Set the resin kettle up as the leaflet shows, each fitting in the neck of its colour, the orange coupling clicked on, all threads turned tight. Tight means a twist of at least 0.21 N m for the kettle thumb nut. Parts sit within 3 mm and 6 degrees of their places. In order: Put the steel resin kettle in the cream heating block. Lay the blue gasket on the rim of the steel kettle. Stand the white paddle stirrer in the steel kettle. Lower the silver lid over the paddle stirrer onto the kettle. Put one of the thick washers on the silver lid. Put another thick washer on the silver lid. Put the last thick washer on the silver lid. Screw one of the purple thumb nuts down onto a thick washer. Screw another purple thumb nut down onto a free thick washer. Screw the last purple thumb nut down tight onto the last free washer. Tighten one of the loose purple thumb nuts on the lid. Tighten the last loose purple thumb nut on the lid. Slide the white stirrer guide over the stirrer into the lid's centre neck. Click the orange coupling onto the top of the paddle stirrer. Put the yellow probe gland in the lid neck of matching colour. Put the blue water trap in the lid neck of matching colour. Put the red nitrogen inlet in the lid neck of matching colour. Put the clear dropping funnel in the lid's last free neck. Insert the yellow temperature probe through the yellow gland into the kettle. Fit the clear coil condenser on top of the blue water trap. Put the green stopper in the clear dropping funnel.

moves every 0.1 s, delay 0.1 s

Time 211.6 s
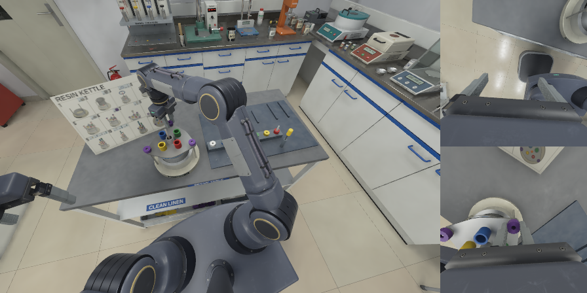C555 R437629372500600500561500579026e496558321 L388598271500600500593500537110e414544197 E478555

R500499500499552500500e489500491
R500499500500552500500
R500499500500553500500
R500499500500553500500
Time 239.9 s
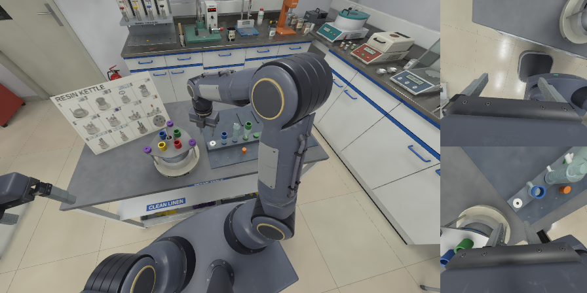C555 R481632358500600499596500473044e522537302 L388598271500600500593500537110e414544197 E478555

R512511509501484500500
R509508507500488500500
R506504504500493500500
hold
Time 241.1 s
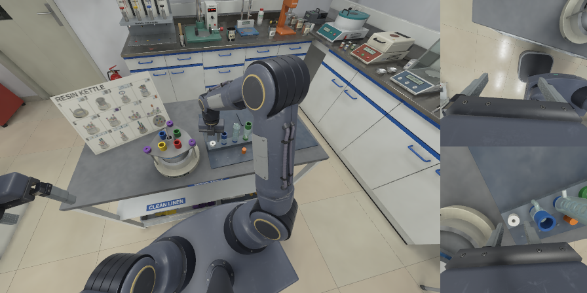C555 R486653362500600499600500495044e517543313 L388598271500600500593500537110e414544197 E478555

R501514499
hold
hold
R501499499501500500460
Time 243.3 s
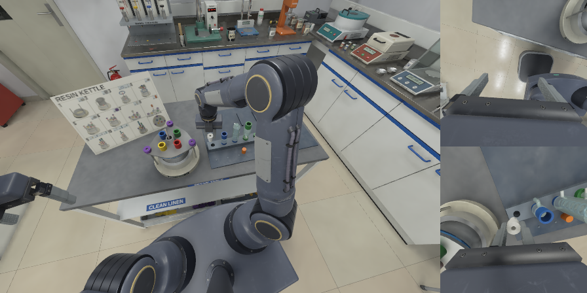C555 R482639361500600500600500505027e520539306 L388598271500600500593500537110e414544197 E478555

R478471492500482500500
R477471492500482500500
R477471492500481500500
R478473492500482500500
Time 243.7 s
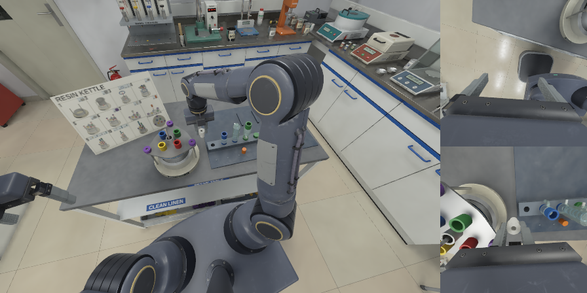C555 R472627358500600500595500532027e520538304 L388598271500600500593500537110e414544197 E478555

R478475492500482500500
R478475492500482500500
R479477492500482500500
R478477492500481500500
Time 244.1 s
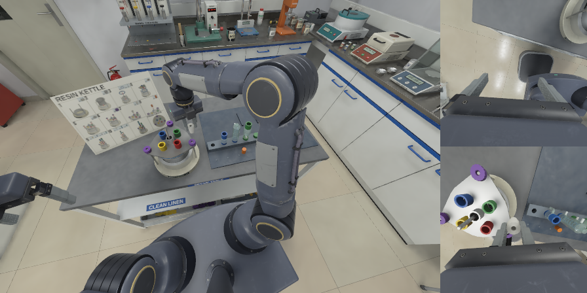C555 R462616355500600500583500556027e518538303 L388598271500600500593500537110e414544197 E478555

R478478492500482500500
R478478492500482500500
R480480493500482500500
R482483494500482500500
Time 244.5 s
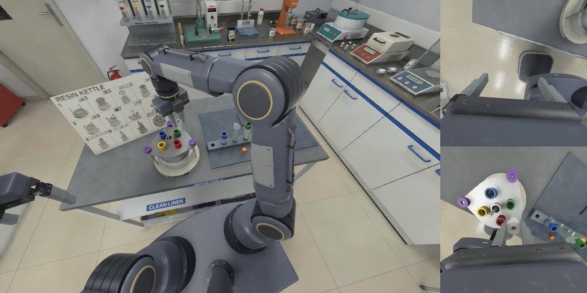C555 R452606352501600500564500577027e513540304 L388598271500600500593500537110e414544197 E478555

R481483493500482501500
R478483492500483501500
R480487493500485500500
R484492494500488500500
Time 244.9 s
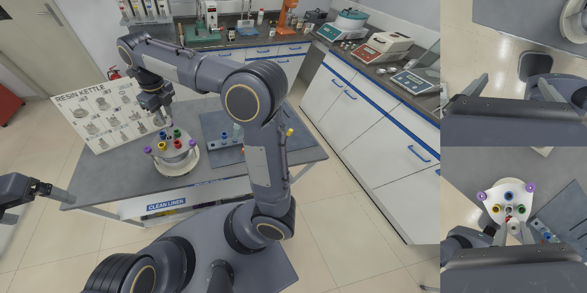C555 R443599349500600500542500591027e507542306 L388598271500600500593500537110e414544197 E478555

R492496496
hold
hold
hold
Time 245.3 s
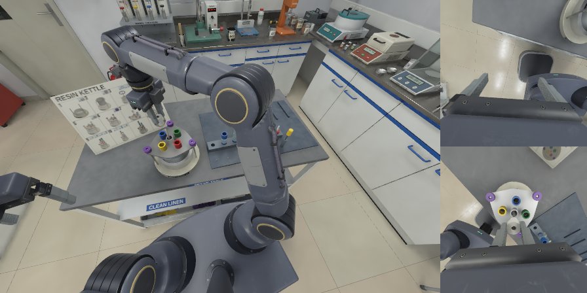C555 R440598348500600500534500594027e505543306 L388598271500600500593500537110e414544197 E478555

R501499500
hold
R503502499
R506508498
R507511498
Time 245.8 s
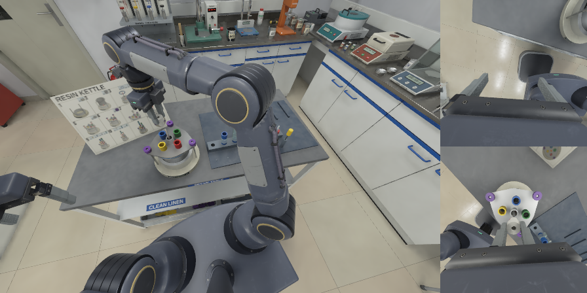C555 R440600348500600500535500594027e506543306 L388598271500600500593500537110e414544197 E478555

R506511498
R503509499
R502509500
R501507500
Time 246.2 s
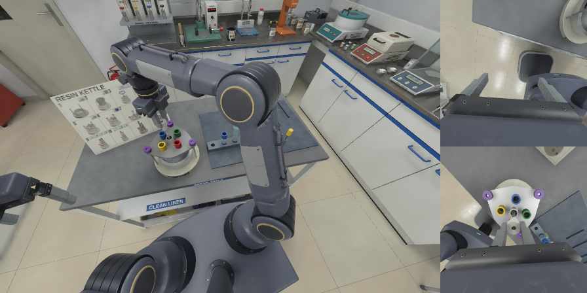C555 R441604348500600500535500594027e507542306 L388598271500600500593500537110e414544197 E478555

hold
R501499499501499500500
hold
R501499499500500500500
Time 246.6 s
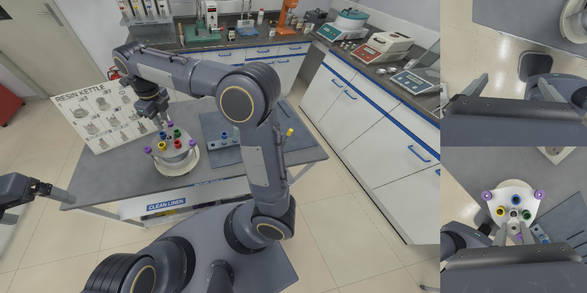C555 R441605348500600500534500594027e507542306 L388598271500600500593500537110e414544197 E478555

R502506500
R502518500
R502525499
R502525499
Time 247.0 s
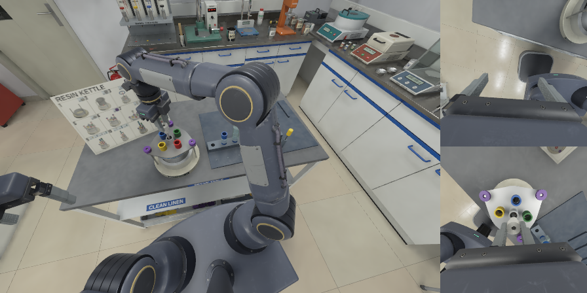C555 R442612348501600500534500594027e507543307 L388598271500600500593500537110e414544197 E478555

R502522500
R502520500
R502518499
R501515499
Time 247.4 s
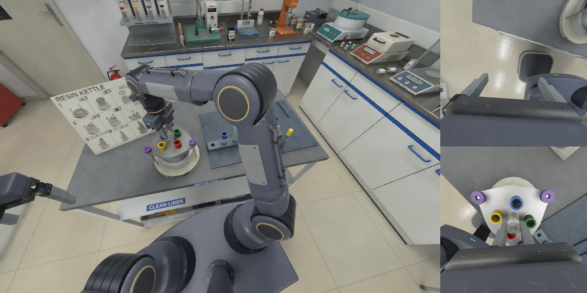C555 R442621348501600500534500594027e506544308 L388598271500600500593500537110e414544197 E478555

R501511499
hold
hold
R502501500500501500513
hold
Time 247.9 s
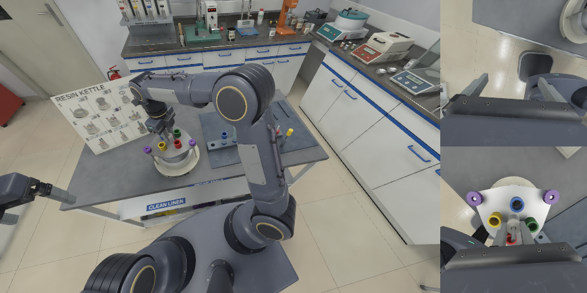C555 R442624348500600500534500594027e506544308 L388598271500600500593500537110e414544198 E478555

hold
hold
R501499499
hold
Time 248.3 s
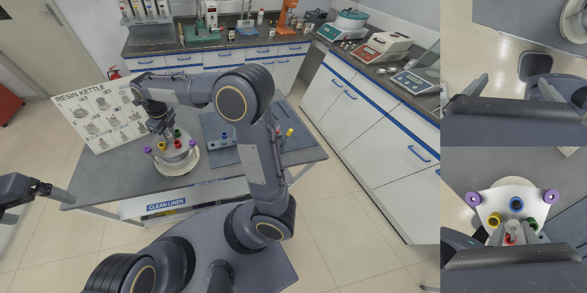C555 R442624348501600500535500594040e506544308 L388598271500600500593500537110e414544197 E478555

hold
hold
R501485500
R501470500
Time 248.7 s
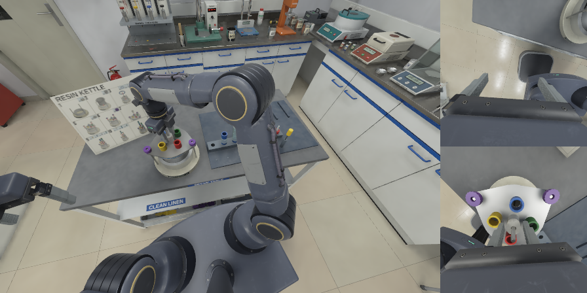C555 R442622348501600500535500594040e506544308 L388598271500600500593500537110e414544197 E478555

R502458499
R503457499500500500496
R510469500500501500500
R520486501500504500500
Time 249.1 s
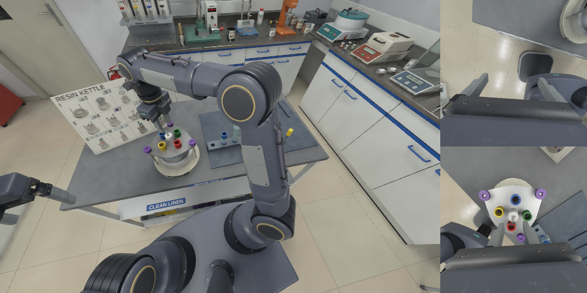C555 R443606348500600500535500594040e509542306 L388598271500600500593500537110e414544197 E478555

R535503503500507500500
R545515504500509500500
R551521504500510500500e532490491
R552522504499511500500e531492490
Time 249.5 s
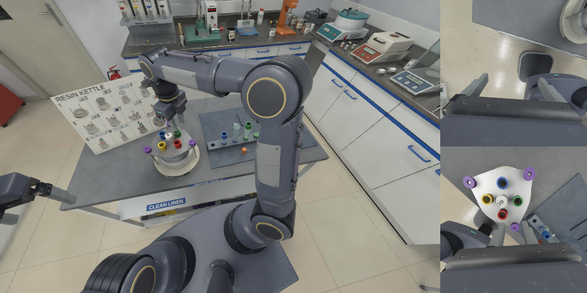C555 R461611350500600500547500588036e522537303 L388598271500600500593500537110e414544197 E478555

R552521504500511500500
R554521505500511500500
R553521504500511500500
R552521504500511500500
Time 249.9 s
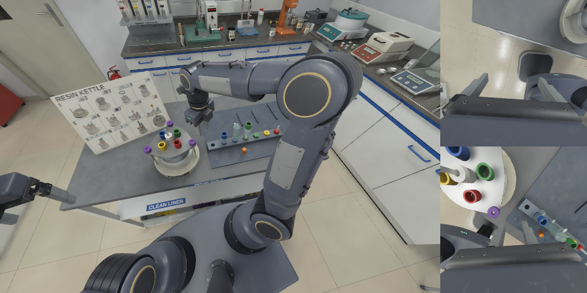C555 R483620351500600500561500579036e534535299 L388598271500600500593500537110e414544198 E478555

R552522504500511500500
R552522504500511500500
R551522504500511500500
R550525504500511500500
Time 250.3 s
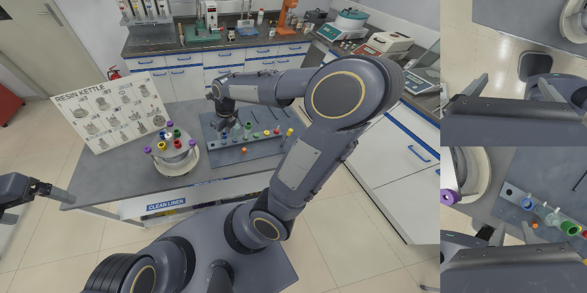C555 R505630353499600500573501568036e544535296 L388598271500600500593500537110e414544198 E478555

R546530504500510499500
R543533503500509499500
R534531502500506500500
R525525502501504500500
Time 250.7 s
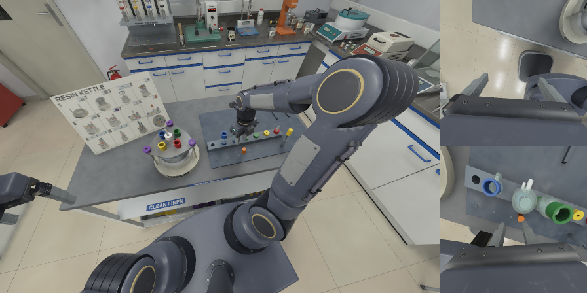C555 R523644355499600499581501558036e546536299 L388598271500600500593500537110e414544197 E478555

R514514501
hold
hold
R500499499
